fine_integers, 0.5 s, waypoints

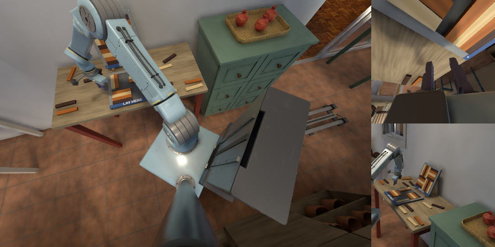R 640 -40 82, -1 19 -98, -100 -1 0, 30. Camera -33 135 685, 17 -32 -93, -88 -48 0
63982,-3984,8171,-21383,21113,2084,3001

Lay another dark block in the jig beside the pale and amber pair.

78895,9784,6440,-13839,25808,1512,3001
